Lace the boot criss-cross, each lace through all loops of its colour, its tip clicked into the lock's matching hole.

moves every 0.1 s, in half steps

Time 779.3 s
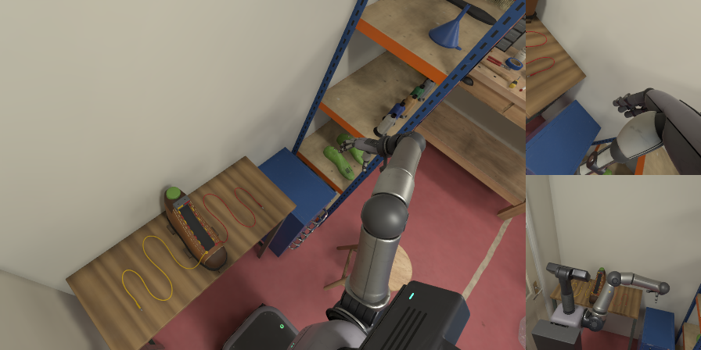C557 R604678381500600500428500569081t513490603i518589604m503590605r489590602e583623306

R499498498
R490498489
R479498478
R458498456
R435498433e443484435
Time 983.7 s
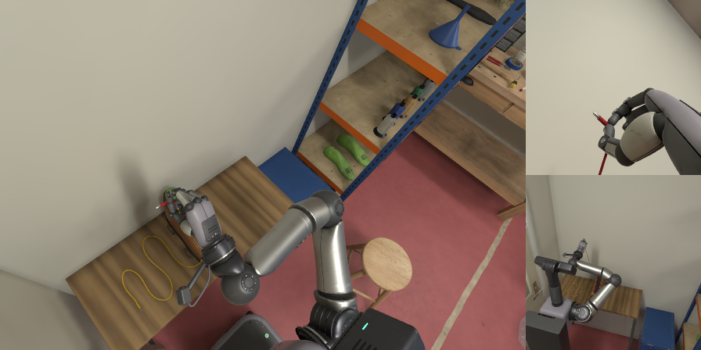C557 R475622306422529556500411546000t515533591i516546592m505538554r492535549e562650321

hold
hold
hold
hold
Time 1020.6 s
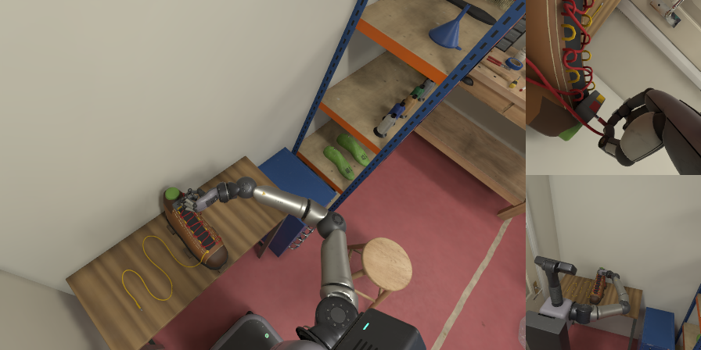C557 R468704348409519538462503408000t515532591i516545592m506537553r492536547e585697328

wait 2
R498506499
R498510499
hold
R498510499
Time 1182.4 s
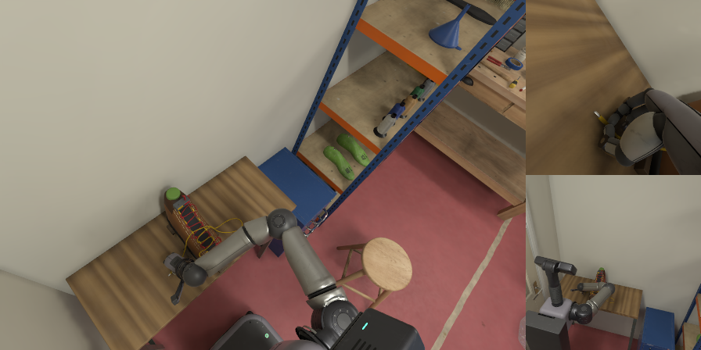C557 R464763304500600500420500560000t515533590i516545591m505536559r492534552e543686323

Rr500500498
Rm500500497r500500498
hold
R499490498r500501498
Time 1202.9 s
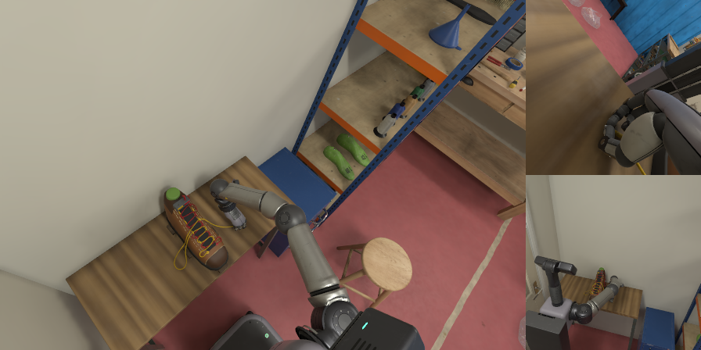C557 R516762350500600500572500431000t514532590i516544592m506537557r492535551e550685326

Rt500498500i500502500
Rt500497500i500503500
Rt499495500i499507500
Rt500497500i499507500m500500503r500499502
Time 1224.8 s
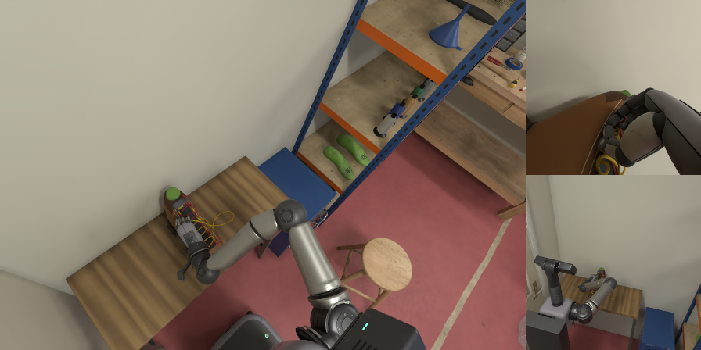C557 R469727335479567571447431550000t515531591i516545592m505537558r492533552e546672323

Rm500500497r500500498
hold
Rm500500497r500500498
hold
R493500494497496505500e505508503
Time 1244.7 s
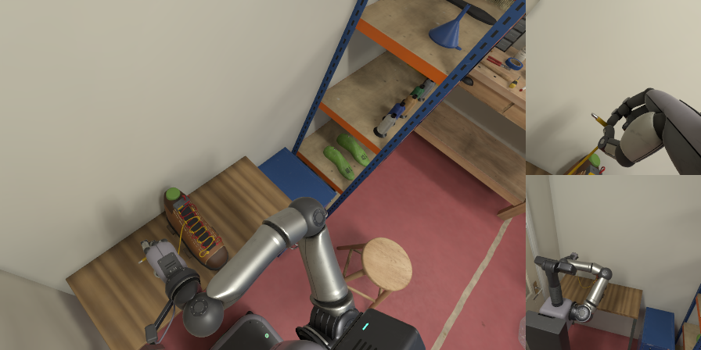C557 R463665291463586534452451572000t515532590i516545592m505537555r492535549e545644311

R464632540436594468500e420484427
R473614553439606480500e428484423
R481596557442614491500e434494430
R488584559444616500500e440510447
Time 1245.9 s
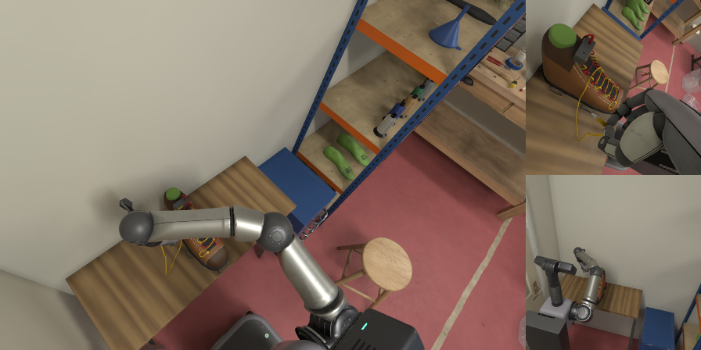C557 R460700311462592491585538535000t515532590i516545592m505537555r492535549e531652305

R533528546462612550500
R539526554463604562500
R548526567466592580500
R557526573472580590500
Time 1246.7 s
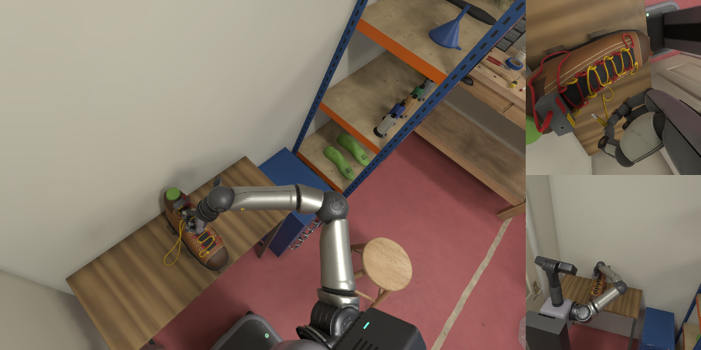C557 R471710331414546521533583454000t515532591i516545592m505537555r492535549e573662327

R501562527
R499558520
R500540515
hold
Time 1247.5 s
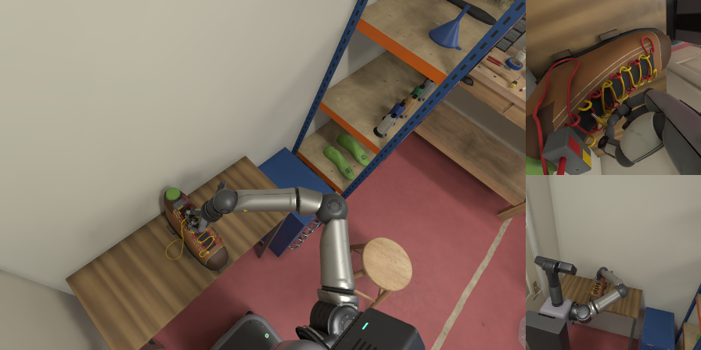C557 R471719335412542522528584453000t515532591i516545592m505537555r492535549e574667329

R498506508504516493500
R499510512506524491500
R498510514509528490500
R500508515509528488500
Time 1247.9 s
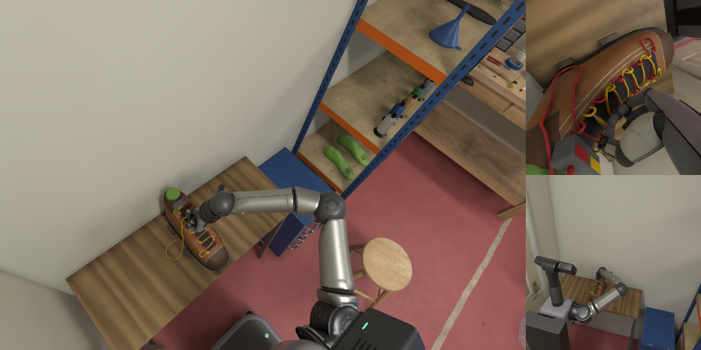C557 R471721338417545534526584453000t515532591i516545592m505537555r492535549e572665328

R502506515509528488500
R506506516506526491500
R507504519503522495500
R510504517503518497500
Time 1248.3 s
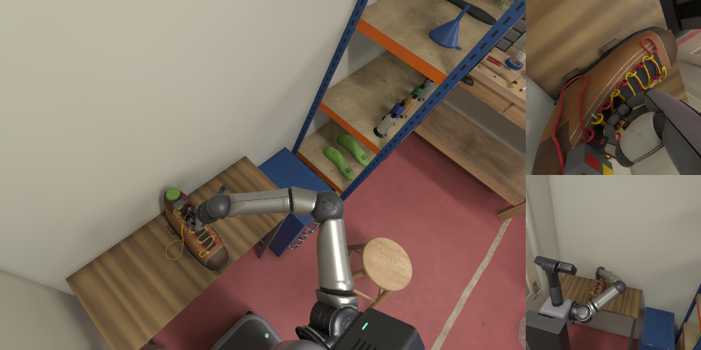C557 R472722341425547546524584452000t515532591i516545592m505537555r492535549e569662327

R508502515501514498500
R506500510
hold
R501500502
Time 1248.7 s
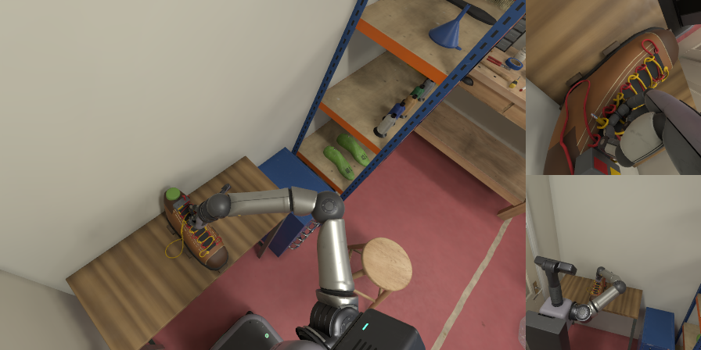C557 R473722343427548549522584451000t514531591i516545592m505537555r492535549e569662327

hold
hold
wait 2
R502498501r500501499
R502498499t501502499i500499499m500499502r500500501
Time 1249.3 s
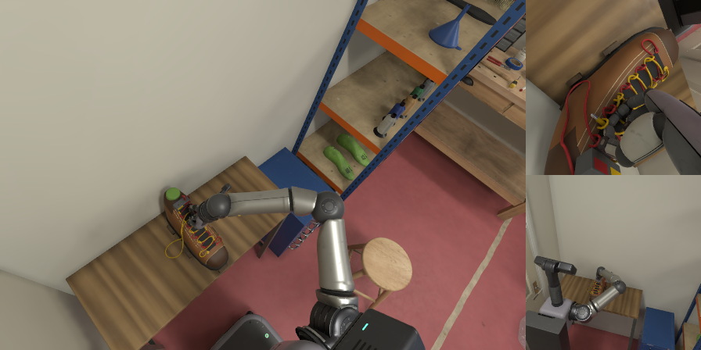C557 R473723343427548549522584451000t514531591i516545592m505537555r492535549e569662327

Rt500498499i499504499m500499506r500499505
Rt500496500i499507500m500499507
Rt501495500i499507500r500499505
R501498498i499506500
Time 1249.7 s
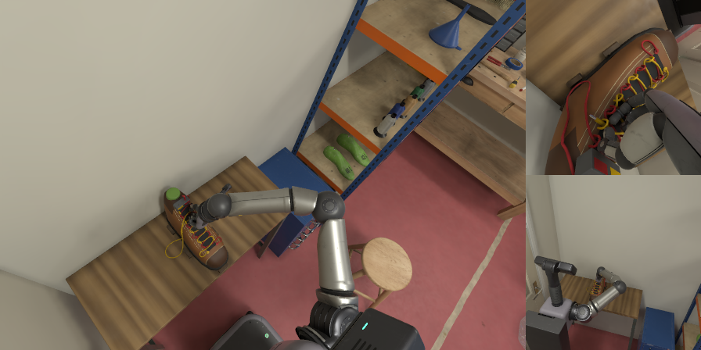C557 R474722343427548549522584451002t514528590i515550592m505536561r492534554e569662327

Rt501497500
R501498496
R504494493t500499501
R509490490t500499501i500501501
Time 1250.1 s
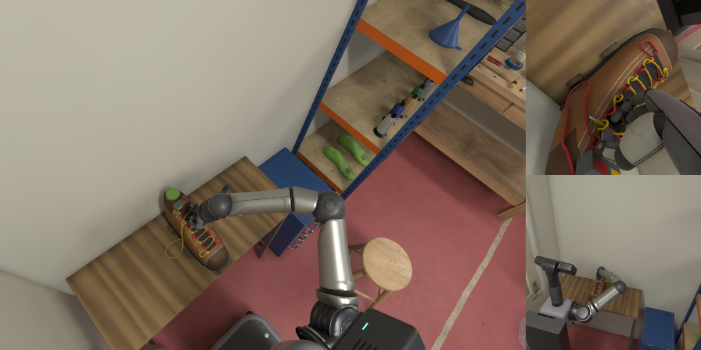C557 R474722343427548549522584451006t515526590i515553591m505536562r492534555e570662327

R512486487t500500501i500500501
R514486487t500501500i500499500
R509490488i500498500
hold
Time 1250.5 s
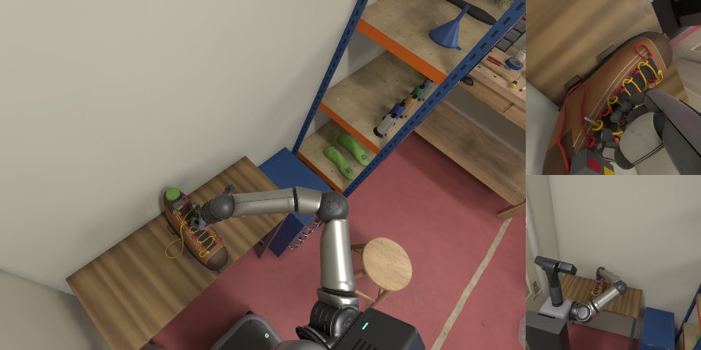C557 R476721341427548549522584451006t515526591i515553592m505536562r492534555e572661327

Ri500499500
hold
R501498498
hold
hold
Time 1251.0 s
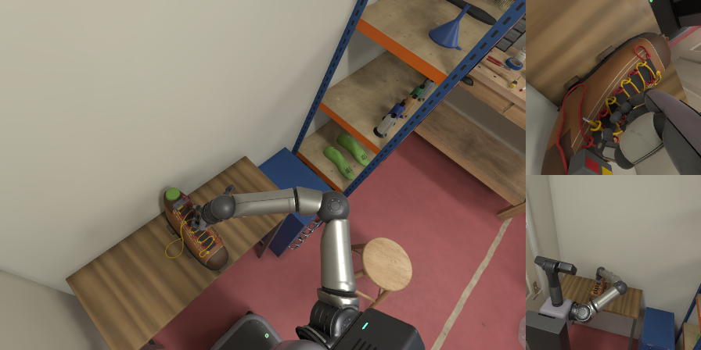C557 R476720341427548549522584451005t515527591i515552592m505536562r492534555e572661327

R503500505493490504500
R507502512483478508500
R516504527472460513500
R519506536462448517500
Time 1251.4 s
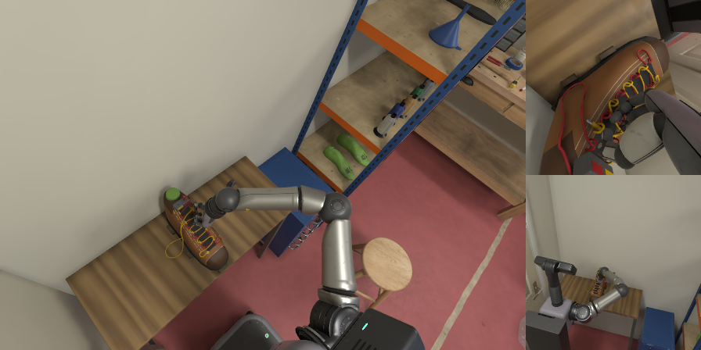C557 R477721343420549536525580446005t515527591i515552592m505536562r492534555e575664328

R511508536464450517500
R499510529471458515500
R485510517
R480510507492486506500
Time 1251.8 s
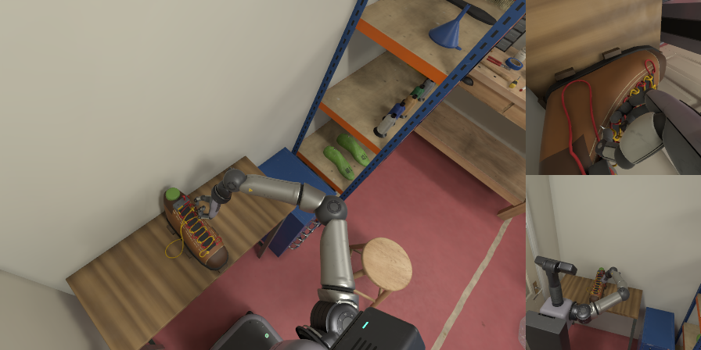C557 R477723347412547511532574440005t515527591i515552592m505536562r492534555e576673330

R483508502
hold
hold
hold
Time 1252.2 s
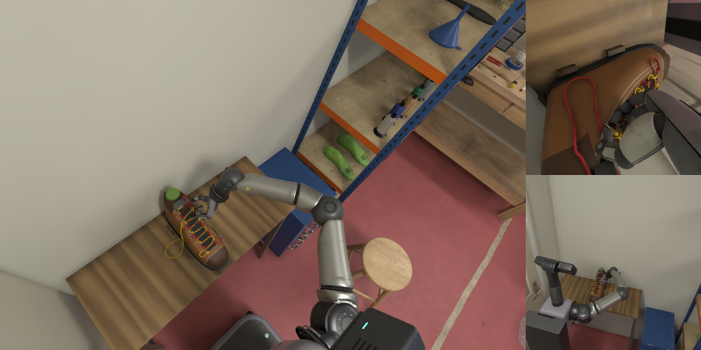C557 R476724347412546509532574440005t515527591i515552592m505536562r492534555e574674330

hold
Rt500504500i501495500
hold
Ri501495500
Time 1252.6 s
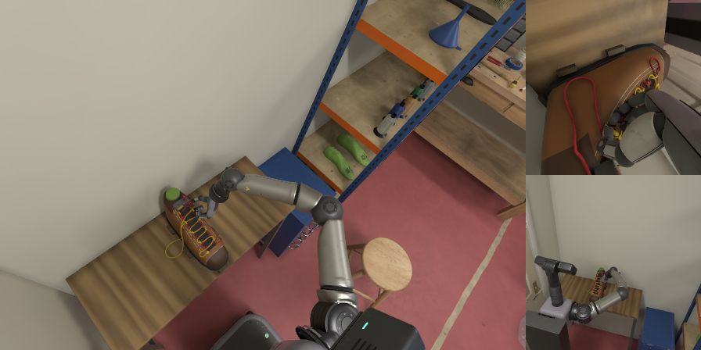C557 R476724347412546509532574440000t515530591i516548592m505536562r492534555e574674330

Rt500503500i501495500
Rt499503500i500495500
Rt499503500i500495499
Rt500500499i500498499
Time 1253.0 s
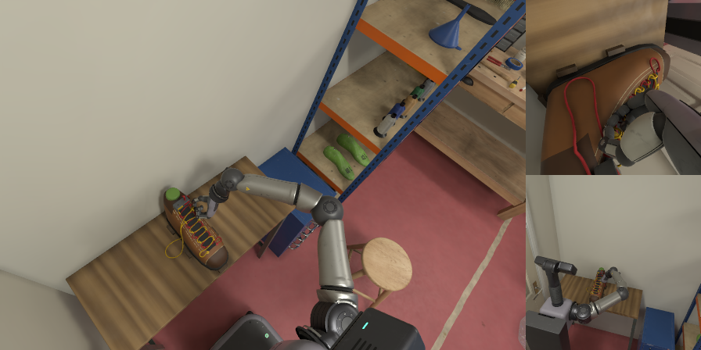C557 R476724347412546509532574440000t514531592i516545593m505536562r492534555e574674330

Rt501504498i501495497m500500499r500500499
Rt501505497i501494496m500500497r500500497
hold
Rm500500497
Rm500500497r500500498
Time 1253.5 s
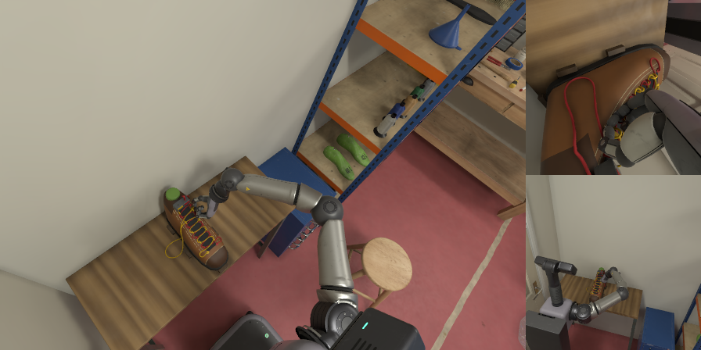C557 R476724347412546509532574440000t514531591i516545593m506536558r492534552e574674330

Rr500500498
R500498500505502495500
R503498503512504487500m500500498r500500498
R504500509524510473500
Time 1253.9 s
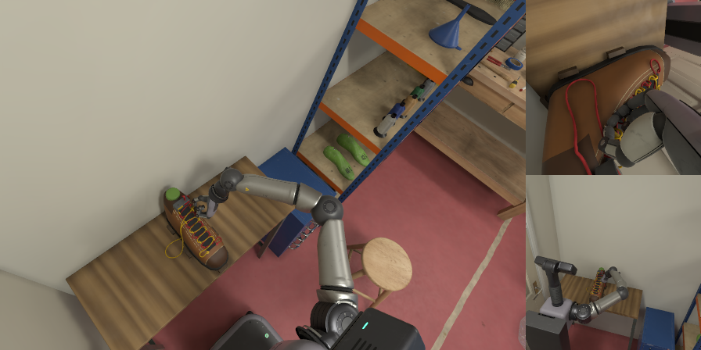C557 R476724348413548512534574442000t514531591i516544592m506536556r492534550e574673330

R507502514533514461500
R511506522538516458500m500501499r500501499
R513506528533514463500
R514506533523510475500
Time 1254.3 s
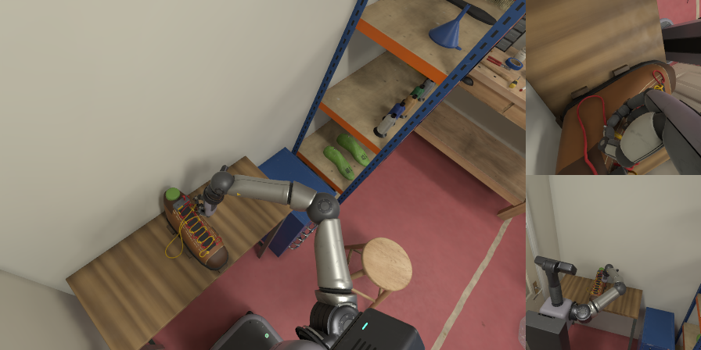C557 R478725352426561527545576453000t514531591i516544592m506537554r492535549e568667328

R515506535
R513504528
R508502517
hold
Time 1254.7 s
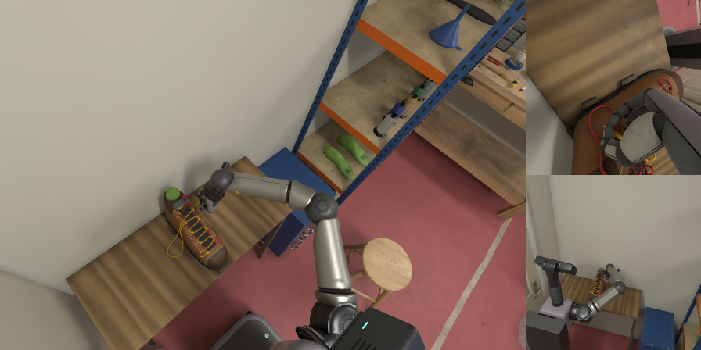C557 R480726356429563531547576455000t514531591i516544592m506537554r492535549e567666328

hold
hold
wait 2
R516506502493500494500
R536514505487500486500
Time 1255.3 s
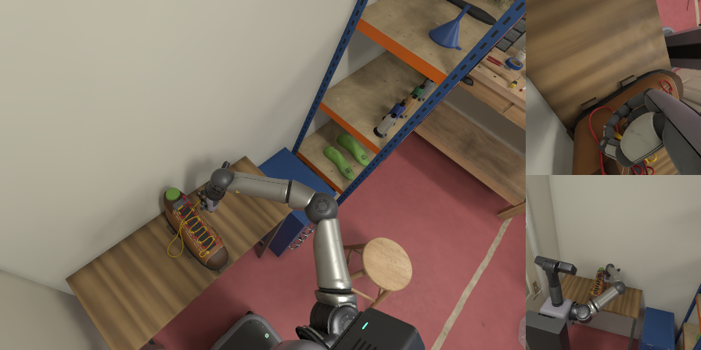C557 R481727357429564530548575454000t514531591i516544592m506537554r492535549e567666328

R569530512476500475500
R597544516466500464500
R621554520458500456500
R633560523453500452500
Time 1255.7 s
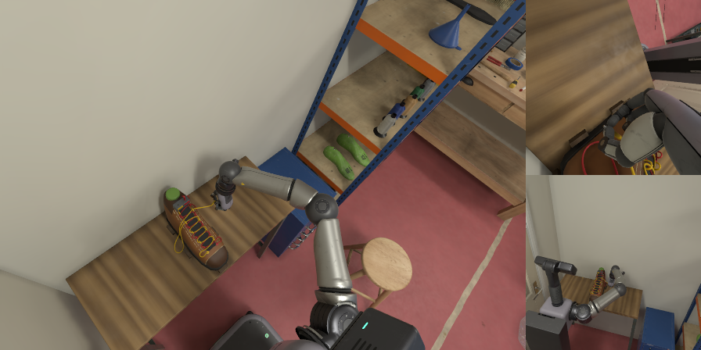C557 R496734359443580518560556443000t514531591i516544592m506537554r492535549e568669329

R636564524451500450500
R638566525449500449500
R637566522451500450500
R628566518456500449500
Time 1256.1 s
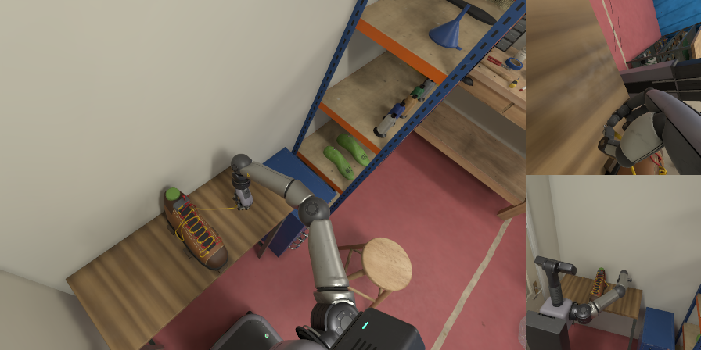C557 R517745363466594495570522432000t514531591i516544592m506537554r492535549e565677329

R585562494472502451500
R534556468491502456500
R485548446508502463500
R459542435517500467500
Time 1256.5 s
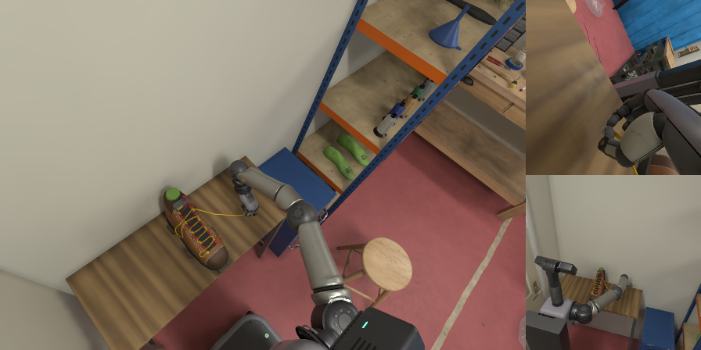C557 R524754359488599489572501431000t514531591i516544592m506537554r492535549e558684328

R447538436522500473500
R448536440522500479500
R462534457516500486500
R476530473
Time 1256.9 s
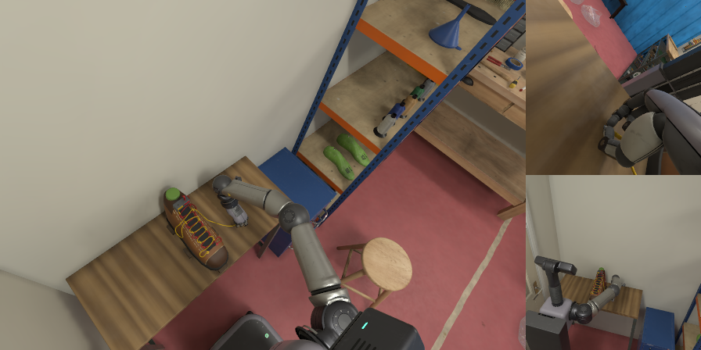C557 R517760351499600499572500431000t514531591i516544592m506537554r492535549e552684327

R489520487
hold
R499504496
hold
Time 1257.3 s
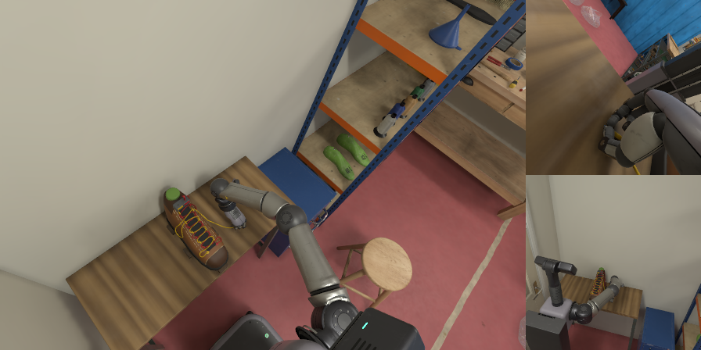C557 R516762350500600500572500431000t514531591i516544592m506537554r492535549e551686326

hold
hold
Rt501503499i501498499
Rt500501500i500500501
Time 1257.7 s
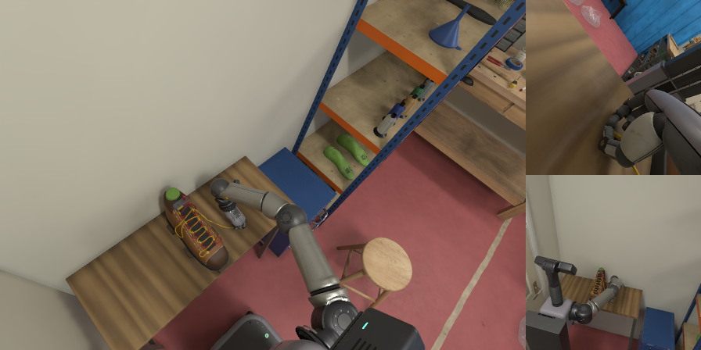C557 R516762350500600500572500431000t514531591i516544592m506537554r492535549e551686326

Rt500498500i500502500
Rt500497500i499503500
Rt500495500i499505500
Ri499506500m500499503r500499503
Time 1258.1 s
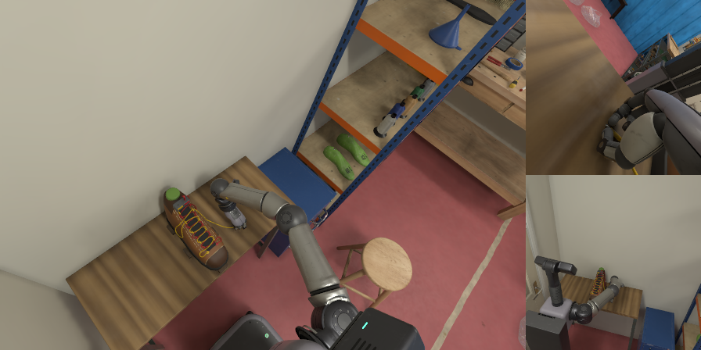C557 R516762350500600500572500431003t514527591i515548592m506537555r492535549e551686326

Rt500499499m500500505r500499504
Rm500499506r500499505
Rr500500504
Rm500500503
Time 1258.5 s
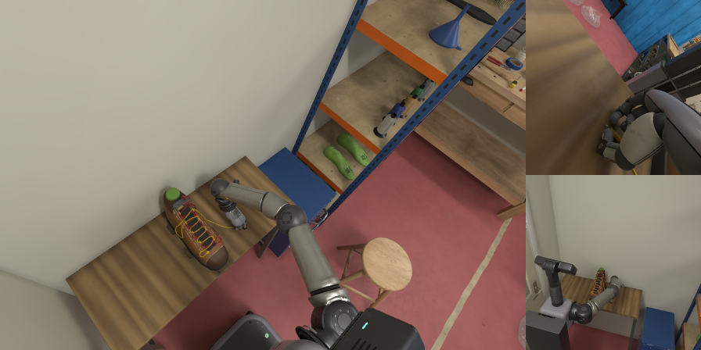C557 R516762350500600500572500431004t514527590i515552592m506536561r492534555e551686326

hold
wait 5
R497492495
R492484490
R484478481
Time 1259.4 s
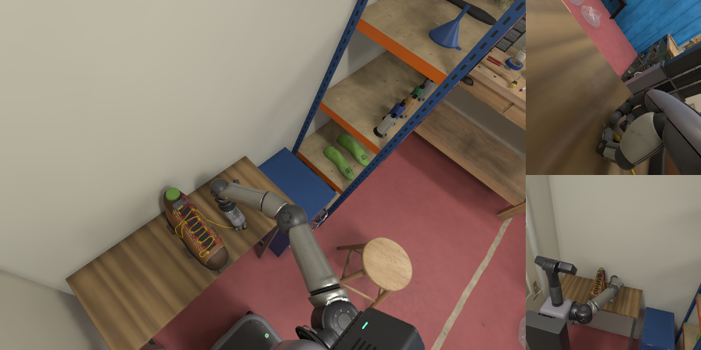C557 R516761350500600500572500431005t514527590i515552592m506537562r492534555e551685326

R476480473
R474486472
hold
hold
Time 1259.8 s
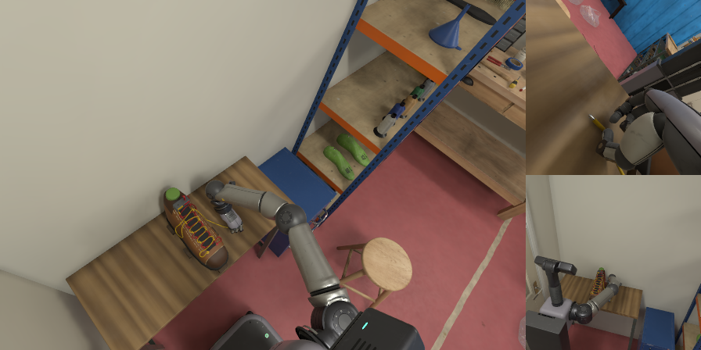C557 R512759346500600500572500431005t514527590i515552592m506537562r492534555e550684326

hold
hold
R501504496502496499500
R503512497502492499500
R503518497501490498500
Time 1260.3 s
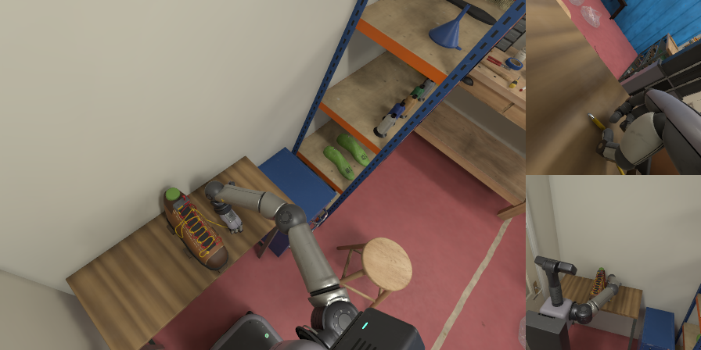C557 R512760346500600500573500432005t514527590i515552592m506537562r492534555e549684326

R503520497
R501514496500496500500
hold
hold
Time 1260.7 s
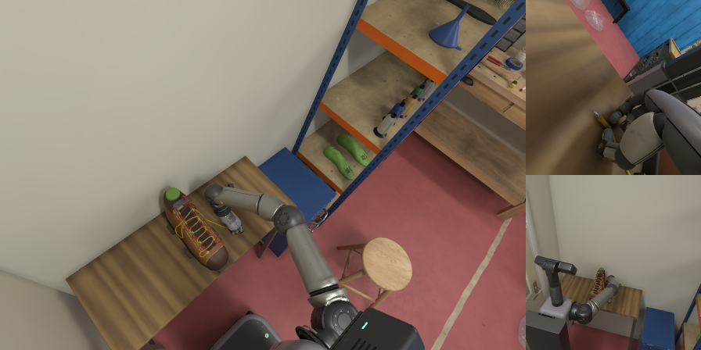C557 R513762346500600500575500434005t514527590i515551592m506537562r492534555e549685325

hold
Ri500501500
hold
Rt500504500i500496500
Rt500505500
Ri500496500
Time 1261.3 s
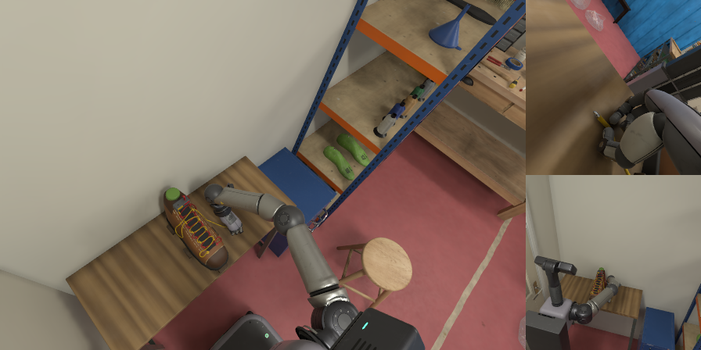C557 R513762346500600500575500434000t514530590i515549591m506537562r492534555e549685325

Rt500503500i500495500
Rt500502500
Rt500503500i500498500
Rt501501499i501498499
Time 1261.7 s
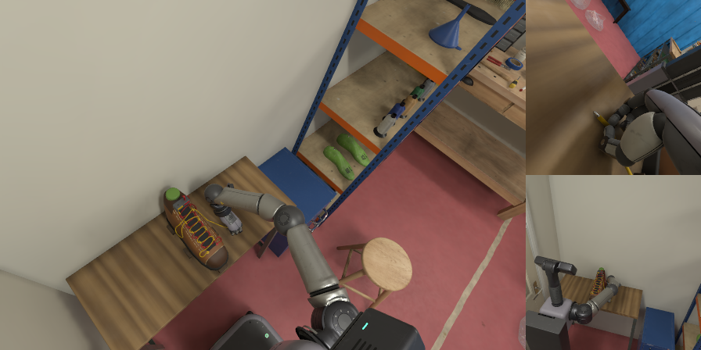C557 R513762346500600500575500434000t514532591i516545592m506537562r492534555e549685325

Rt501504498i501496498m500500498r500500498
Rm500500497
Rr500500497
Rm500500497
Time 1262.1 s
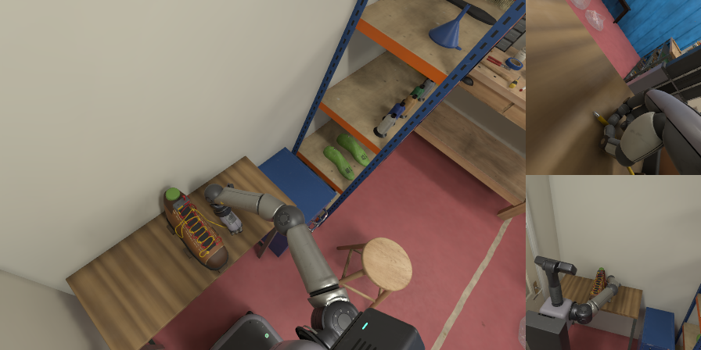C557 R513762346500600500575500434000t514532590i516545591m506537559r492534552e549685325

Rr500500498
Rm500500497r500500498
hold
Rm500500498r500501498
R501496498
R501480498
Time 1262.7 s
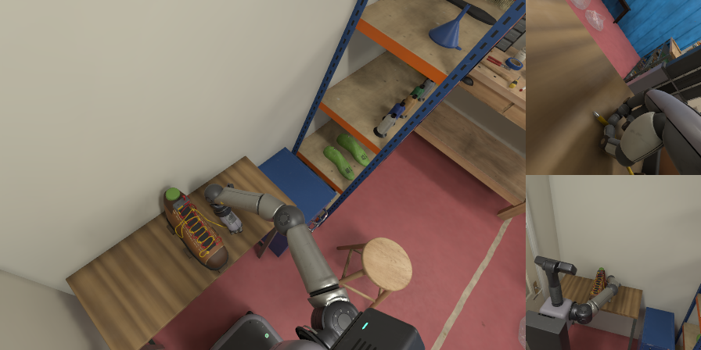C557 R513762346500600500575500434000t514532590i516545592m506537555r492535549e549685325

R501454498m500501499r500501499
R500412500500494500500
R503374503500484500500
R509350513500456500500
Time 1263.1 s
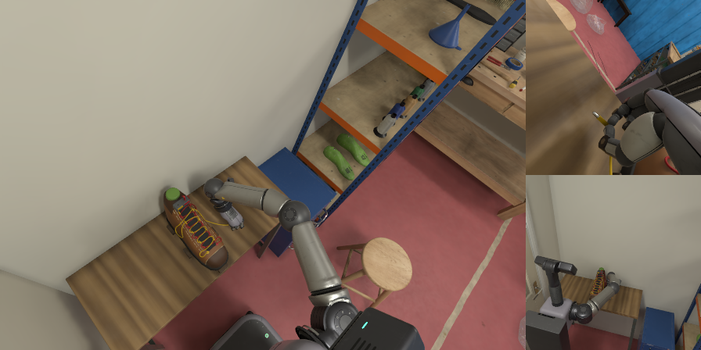C557 R513750346500600500578500438000t514532590i516545592m506538554r492536548e551679326

R515340523500426500500e523392490
R520342532500400500500e517372476
R524348535501386498500e522364464
R524356533503378495500e534368459
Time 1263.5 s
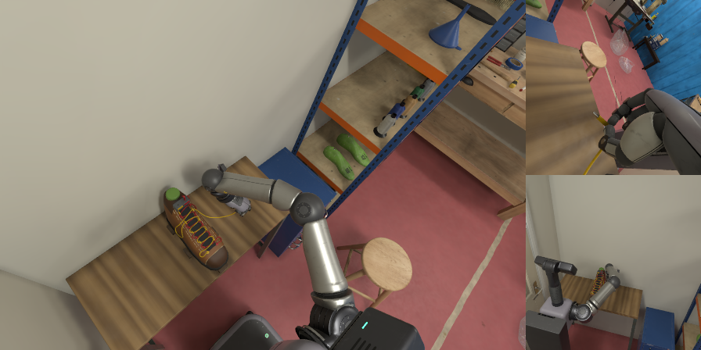C557 R516726351499600500599501483000t514532590i516545592m506538554r492536548e555661324

R523364529508378492500e547376455
R521372522515376490500e564390455
R515378514522376487500
R511386505529378485500
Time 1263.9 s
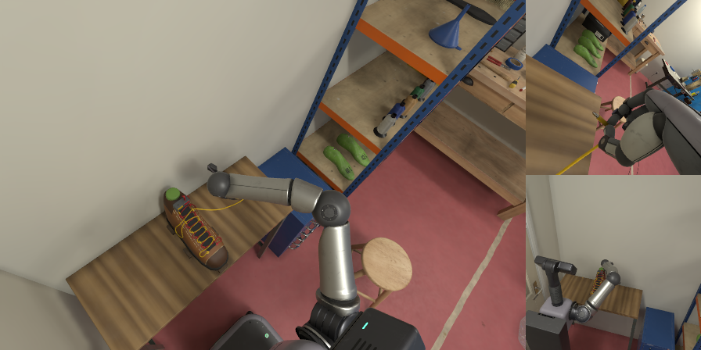C557 R519707356501600509589495546000t514532590i516545592m506538554r492536548e563644317

R507392496535380485500e607442463
R502400486543382485500e617460467
R499404481550382484500
R496404476553384487500e643510483
